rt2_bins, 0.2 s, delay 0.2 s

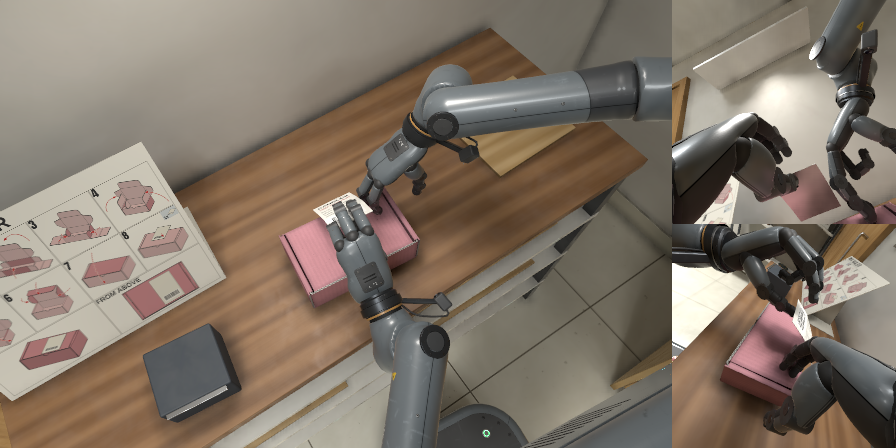R 557 -47 93, -7 -8 -99, 13 99 -9, 62, tips 17 7 123, 27 86 125, 6 85 124, -13 40 67. L 517 61 169, 94 -10 -33, -34 -12 -93, 25, tips 16 -24 124, 25 -66 124, 6 -65 124, -13 -40 67. Base. Camera 158 202 858, 46 -15 -88, -43 -90 -7

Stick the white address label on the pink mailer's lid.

0 128 128 128 128 128 128 85 128 128 128 128 128 128 128 128 128 128 128 128 122 127 127 128 128 128 189 128 128 128 128 128 128 128 128 128 128 128 128 128 128 128
